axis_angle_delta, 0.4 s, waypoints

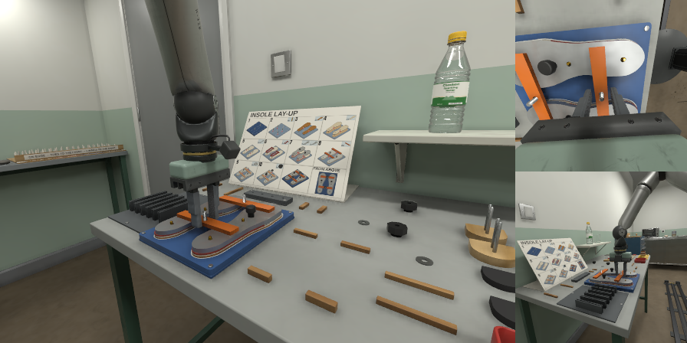R 466 -53 30, 0 1 -100, -100 0 0, 35. Base. Camera 169 -410 222, 78 58 -22, 59 -81 -3

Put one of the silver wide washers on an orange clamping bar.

position: 0.2 -0.8 3.2; rotation: -0.01 0.04 -1.00 1.0
base: 0.0 0.0 0.0
